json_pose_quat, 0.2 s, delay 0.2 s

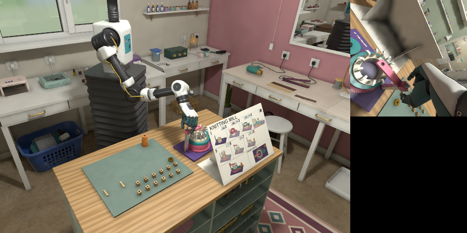R 541 -326 968, -15 -27 -95, 91 -42 -2, 26, tips 15 19 125, 15 75 126, 6 43 74, -10 40 66, -22 39 59. Base. Camera 753 -1386 1672, -22 83 -51, 96 27 2
{"arm": {"position": [0.541, -0.326, 0.968], "rotation": [0.076, 0.832, 0.533, -0.136], "gripper": 0.026, "thumb": [0.015, 0.019, 0.125], "index": [0.015, 0.075, 0.126], "middle": [0.006, 0.043, 0.074], "ring": [-0.010, 0.040, 0.066], "little": [-0.022, 0.039, 0.059]}, "base": [0.000, 0.000, 0.000]}

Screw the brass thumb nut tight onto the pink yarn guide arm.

{"arm": {"position": [0.501, -0.387, 0.928], "rotation": [0.033, 0.797, 0.602, -0.047], "gripper": 0.029, "thumb": [0.015, 0.016, 0.124], "index": [0.015, 0.077, 0.126], "little": [-0.022, 0.040, 0.059]}}
